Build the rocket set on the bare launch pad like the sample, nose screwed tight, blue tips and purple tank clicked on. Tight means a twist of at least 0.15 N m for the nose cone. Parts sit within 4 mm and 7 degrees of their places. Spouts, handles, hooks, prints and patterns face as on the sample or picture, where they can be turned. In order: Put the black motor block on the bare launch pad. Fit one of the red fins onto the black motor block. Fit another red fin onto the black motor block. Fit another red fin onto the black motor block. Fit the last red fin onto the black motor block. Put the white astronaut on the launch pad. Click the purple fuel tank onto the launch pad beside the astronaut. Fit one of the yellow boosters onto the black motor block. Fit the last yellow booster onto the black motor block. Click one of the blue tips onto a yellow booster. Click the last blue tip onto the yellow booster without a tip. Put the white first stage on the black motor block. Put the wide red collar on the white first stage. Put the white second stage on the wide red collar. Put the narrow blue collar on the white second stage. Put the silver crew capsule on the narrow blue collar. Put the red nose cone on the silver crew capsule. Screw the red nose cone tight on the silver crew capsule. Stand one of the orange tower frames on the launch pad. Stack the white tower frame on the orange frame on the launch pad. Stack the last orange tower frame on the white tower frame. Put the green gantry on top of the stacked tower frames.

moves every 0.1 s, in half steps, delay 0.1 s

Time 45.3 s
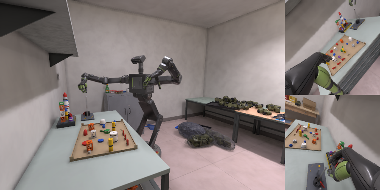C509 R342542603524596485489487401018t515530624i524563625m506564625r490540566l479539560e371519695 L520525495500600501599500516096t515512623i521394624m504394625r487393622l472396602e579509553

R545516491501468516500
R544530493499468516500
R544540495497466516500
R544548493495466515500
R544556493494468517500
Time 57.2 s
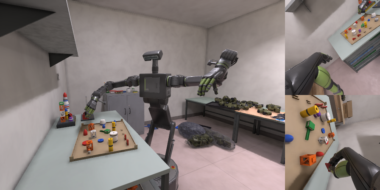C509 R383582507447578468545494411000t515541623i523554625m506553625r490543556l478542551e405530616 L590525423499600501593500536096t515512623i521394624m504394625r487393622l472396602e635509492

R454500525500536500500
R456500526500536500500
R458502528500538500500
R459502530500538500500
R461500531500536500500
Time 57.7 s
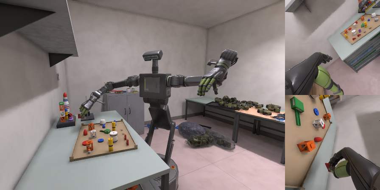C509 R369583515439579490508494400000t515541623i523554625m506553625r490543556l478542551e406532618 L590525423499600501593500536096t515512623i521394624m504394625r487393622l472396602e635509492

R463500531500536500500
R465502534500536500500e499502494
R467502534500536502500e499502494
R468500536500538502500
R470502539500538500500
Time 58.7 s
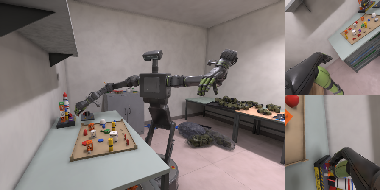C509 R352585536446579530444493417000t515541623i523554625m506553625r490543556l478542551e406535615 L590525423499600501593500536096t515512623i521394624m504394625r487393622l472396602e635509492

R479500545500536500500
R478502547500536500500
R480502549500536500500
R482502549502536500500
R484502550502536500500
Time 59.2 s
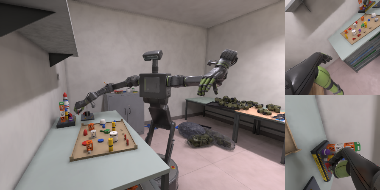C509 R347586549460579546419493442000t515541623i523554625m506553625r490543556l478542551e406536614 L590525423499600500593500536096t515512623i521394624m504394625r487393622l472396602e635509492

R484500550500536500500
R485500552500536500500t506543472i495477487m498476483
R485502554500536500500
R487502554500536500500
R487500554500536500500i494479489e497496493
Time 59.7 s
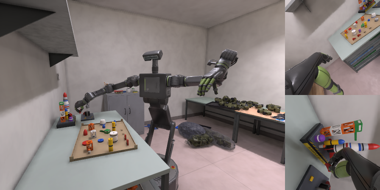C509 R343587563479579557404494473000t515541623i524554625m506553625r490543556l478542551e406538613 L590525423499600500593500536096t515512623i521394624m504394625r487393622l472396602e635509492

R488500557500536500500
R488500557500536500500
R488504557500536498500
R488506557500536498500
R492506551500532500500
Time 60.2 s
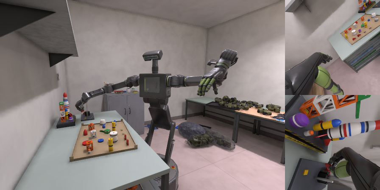C509 R340588580503580560401495511000t515541623i524554625m506553625r490543556l478542551e406538611 L590525423499600500593500536096t515512623i521394624m504394625r487393622l472396602e635509492

R493506544500528502500
R496506532500520500500
R498504520500512500500
R500500510
hold
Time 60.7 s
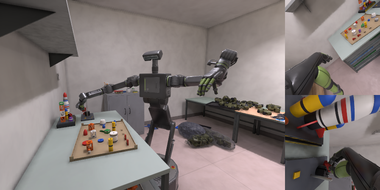C509 R339590589515580558405495530000t515541623i524554625m506553625r490543556l478542551e406539610 L590525423500600500593500536096t515512623i521394624m504394625r487393622l472396602e635509492

hold
Ri494478488
hold
hold
R502498500
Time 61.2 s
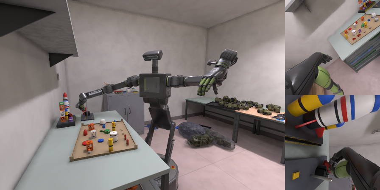C509 R339590589515580558405495531000t514541623i523554625m506553625r490543556l478542551e406538610 L590525423500600500593500536096t515512623i521394624m504394625r487393622l472396602e635509492

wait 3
R502500500t507542472i495477487
R502504500
R502508500502498500500
R504508499
R504508499500498498500
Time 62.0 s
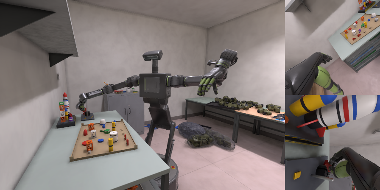C509 R339591589514580559405495530000t514541623i523554625m506553625r490543556l478542551e406539610 L590525423500600500593500536096t515512623i521394624m504394625r487393622l472396602e635509492

R502508502
R502510502
R502508500
R502506500
hold
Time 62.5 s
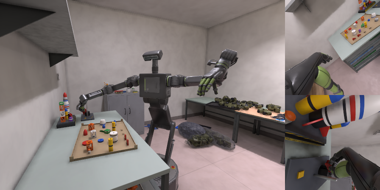C509 R340594589515579559404496529000t514541623i523554625m506553625r490543556l478542551e406540609 L590525423500600500593500536096t515512623i521394624m504394625r487393622l472396602e635509492

hold
hold
R500504502
R500512502
R502522502
R502528500
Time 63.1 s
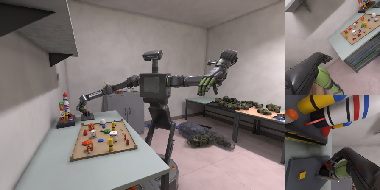C509 R340596589515579559404496529000t514541623i523554625m506553625r490543556l478542551e407541609 L590525423500600500593500536096t515512623i521394624m504394625r487393622l472396602e635509492

R502526500
R502522502
R502514502
R502506500
hold
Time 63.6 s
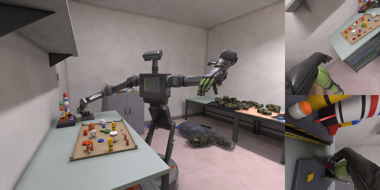C509 R340603589514579559404496529000t514541623i523554625m506553625r490543556l478542551e408544607 L590525423500600500593500536096t515512623i521394624m504394625r487393622l472396602e635509492

hold
hold
Rt503523490i498488495m499487493
Rt501500500i500499500m500499500
Rt500498500i500502500m501502500
Rt500497500i500504500m503504500
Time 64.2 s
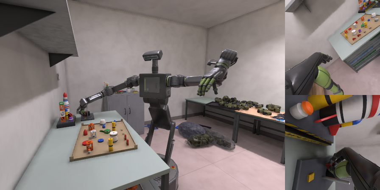C509 R340603588514579559404496529000t514540624i524554625m502553625r490543556l478542551e408544607 L590525423500600500593500536096t515512623i521394624m504394625r487393622l472396602e635509492

Rt500495500i500507500m501506500r500499502l500499501
R500498502t501494500i500506500m501506500r500496504l500500503
Rt501496500i500503500m501504500r500499505l500499503
Rr500499503l501498506
R502496502t500497500i500502500m500502500r500501504
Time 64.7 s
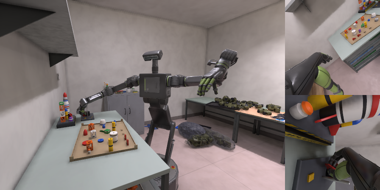C509 R340603588515579559404496529013t515533624i524562625m506561625r490541559l478541553e408544606 L590525423500600500593500536096t515512623i521394624m504394625r487393622l472396602e635509492

R502486502m500502500l500500503
R502472498500500502500r500500503l500500502
R509460487498498502500r500500502
R517454475493496503500
R528454455489494504500r500499501
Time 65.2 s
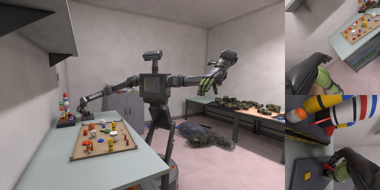C509 R341597586513580558404495528018t515530624i524563625m506563625r490541564l478539559e407541609 L590525423500600500593500536096t515512623i521394624m504394625r487393622l472396602e635509492

R537460438485492505500r500499501
R547472422481490504500r500499501e497494495
R552484415479490504500e498502487
R555488411478490506500e501510484
R557490412479488504500
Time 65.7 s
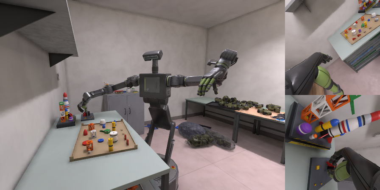C509 R351589568505588547402494521018t515530624i524563625m506563625r490540566l478539559e406540609 L590525423500600500593500536096t515512623i521394624m504394625r487393622l472396602e635509492

R558488414479488504500
R560488416477490503500
R562490419477488503500
R565490419477488501500
R569490422477488501500
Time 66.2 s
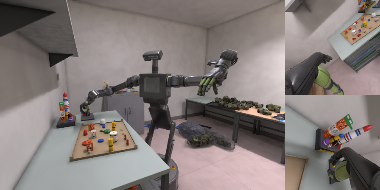C509 R366587543496596527401493511018t515530624i524564625m506563625r490540566l478539559e408545603 L590525423500600501593500536096t515512623i521394624m504394625r487393622l472396602e635509492

R571490425477488501500e509518467
R572490427477488501500e509518467
R574490429475488501500e511520466
R577492432478490500500
R580492437478490500500
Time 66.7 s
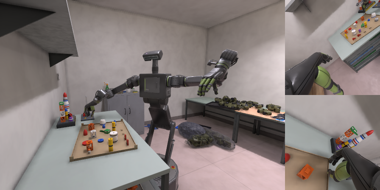C509 R386585520492600505400492501018t515530624i524564625m506563625r490540566l478539559e410551594 L590525423499600501593500536096t515512623i521394624m504394625r487393622l472396602e635509492

R584496440476488499500
R585500444478488500500
R587500446478488498500e524526464
R588500447478488498500e526524464
R590500451476490497500e530526465
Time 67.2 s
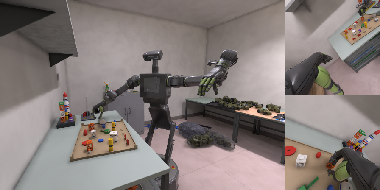C509 R412584500494598481401492491018t515530624i524564625m506563625r490540566l478539559e418560581 L590525423499600501593500536096t515512623i521394624m504394625r487393622l472396602e635509492

R591502453476490497500
R593502456478488496500
R592502458480488496500
R594506460478490496500e540526465
R594510460478490496500e541524470
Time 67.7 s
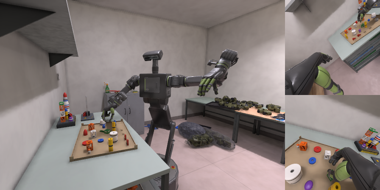C509 R435585487498593463402492483018t515530624i524564625m506563625r490540566l478539559e426567574 L590525423499600501593500536096t515512623i521394624m504394625r487393622l472396602e635509492

R592520462480490496500e546526475
R589528465481490494500e547528481
R577534471483490494500e544528486
R564532476485492495500e537522491
R546524485489496496500
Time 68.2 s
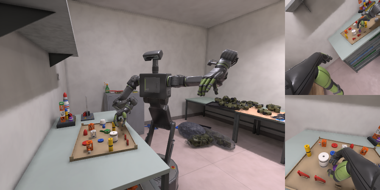C509 R460591475506585447403492476018t515530624i524564625m506563625r490540566l478539559e438574567 L590525423499600501593500536096t515512623i521394624m504394625r487393622l472396602e635509492

R526514493494498499500
R513506498498498500500
hold
hold
hold
hold
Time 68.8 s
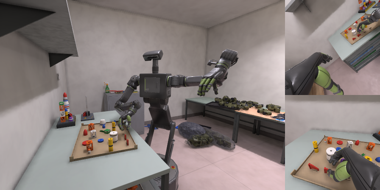C509 R468595472509582443404492474018t515530624i524564625m506563625r490540566l478539559e443576566 L590525423499600501593500536096t515512623i521394624m504394625r487393622l472396602e635509492

hold
R497498504
hold
R498498502
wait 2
R499504504
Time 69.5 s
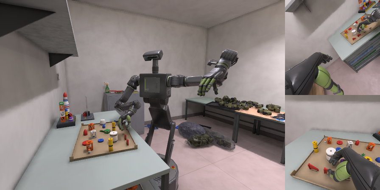C509 R467595472509582443404492474018t515530624i524564625m506563625r490540566l478539559e442576567 L590525423499600501593500536096t515512623i521394624m504394625r487393622l472396602e635509492

R499512504
R499526504
R498536502
R498538502
R499536504e501506506
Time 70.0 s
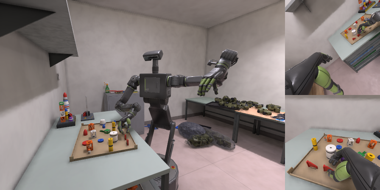C509 R467602472509582443404492474018t515530624i524564625m506563625r490540566l478539559e443578568 L590525423499600501593500536096t515512623i521394624m504394625r487393622l472396602e635509492

R499524504e499502504
R500510502
R500502502
hold
hold
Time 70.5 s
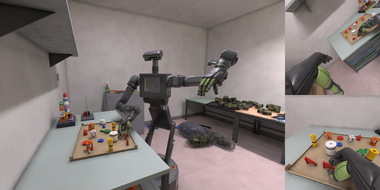C509 R467607472509582443404492474018t515530624i524564625m506563625r490540566l478539559e444579570 L590525423499600501593500536096t515512623i521394624m504394625r487393622l472396602e635509492

Rt500503500i500497500m500495500
R499500504498498500500
Rt500503500i500496500m500495500
R500498502500500500500t500503500i500496500m500495500
Ri500496500m500495500
Rt500503501i500496501m500495500
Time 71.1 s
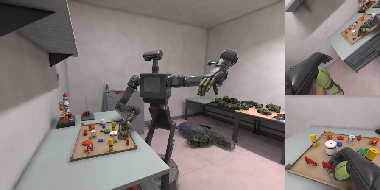C509 R467607473509581443404492473008t515534624i524558625m506556625r490540566l478539559e443579570 L590525423499600501593500536096t515512623i521394624m504394625r487393622l472396602e635509492

Rt500503501i500496501m500499500
Rt500504500i500495500
Rt500506499i500495499m500500499
Rt500502499i500498499m500498499
Rt502520492i497490496m499489495r500500499l501500499
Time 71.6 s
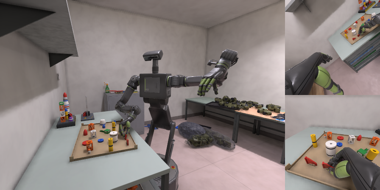C509 R467607473509581443404492473002t515538625i524553626m506555626r490540566l478539559e443579570 L590525423499600501593500536096t515512623i521394624m504394625r487393622l472396602e635509492

Rt505537480i495481491m498480489r500500497l501500497
R500496502t508546469i493474486m498474483
R501484504t508544470i494474485r500500497l501500497
R501466504i494473485r500500497
R500446502l500501498
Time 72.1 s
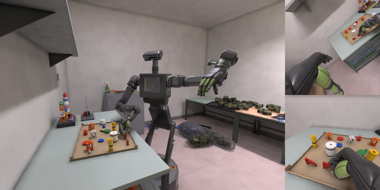C509 R467605473509581443404492473000t515541623i524553626m506554625r490540562l479539556e443579570 L590525423499600501593500536096t515512623i521394624m504394625r487393622l472396602e635509492

R500434502r500500497l500500498e492484478
R500442502
R498458502t508543471r500501497l500501498
R498478502
R500492502
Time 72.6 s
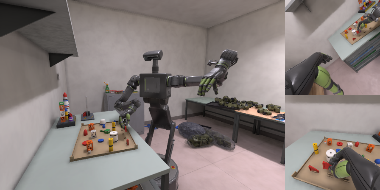C509 R467591473510581443404492473000t515541623i524553626m506554625r490540558l479540553e442576566 L590525423499600501593500536096t515512623i521394624m504394625r487393622l472396602e635509492

Rr500501499l500501499
hold
B500501501
Rr499501499 B502507506
B506518515
B509530525
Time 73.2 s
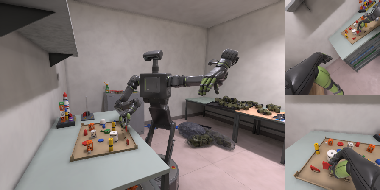C509 R471591469511581442405493471000t515541623i524553626m506554625r490542556l478542551e445576561 L595524423500600500592500538096t515512623i521394624m504394625r487393622l472396602e640509492

B511539533
B513546538
B514548539
B513546538
B512540534
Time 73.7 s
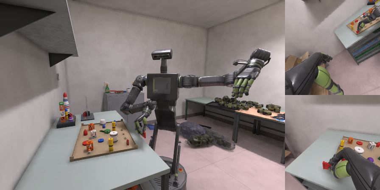C509 R504591446518581445409492459000t515541623i524553626m506554625r490542556l478542551e462575537 L633526414499600501587500550096t515512623i521394624m504394625r487393622l472396602e663509490

B509531527
B506520517
hold
hold
R493498505
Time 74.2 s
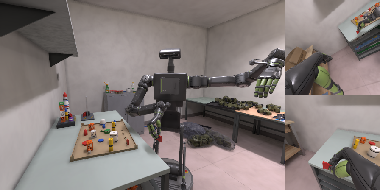C509 R521591436521581446412492453000t515541623i524553626m506554625r490542556l478542551e476576521 L652525414499600500583500556096t515512623i521394624m504394625r487393622l472396602e682509491

hold
Rt507542472m498475483r500501499
hold
hold
hold
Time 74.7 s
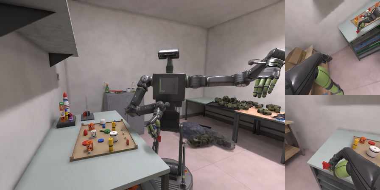C509 R521591436521581446412492453000t515541623i524553626m506554625r490543556l478542551e476576521 L653525413499600501583500556096t515512623i521394624m504394625r487393622l472396602e681509491

hold
hold
R486496507500504500500
R471494512500508500500
R449492520500514500500
